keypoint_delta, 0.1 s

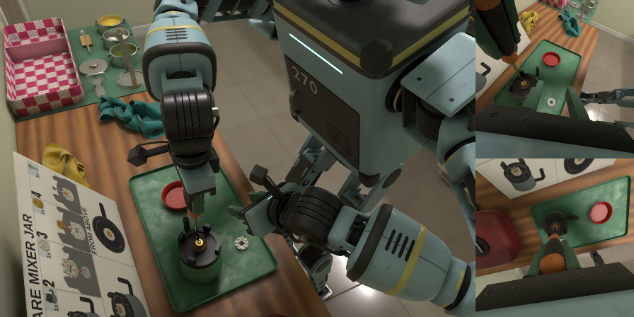R -69 563 414, -1 100 0, -38 0 92, 29. L 26 611 441, -50 65 57, 76 1 65, 44. Base. Camera 821, 2 73 68, 100 -2 0

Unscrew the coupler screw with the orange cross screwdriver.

R499499500479501527521501476 L500500500
